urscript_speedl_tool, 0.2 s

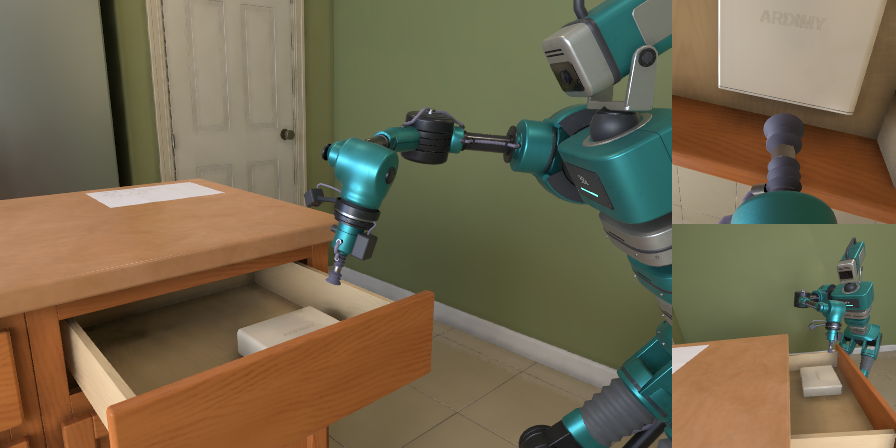R -5 278 738, -30 95 -2, 48 17 86, 40. Camera 1156, 0 25 97, 100 0 0

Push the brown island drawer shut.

speedl(in_tool([-0.175, -0.084, -0.058, 0.17, 0.22, 0.01]), a=5)
rq_move(0)
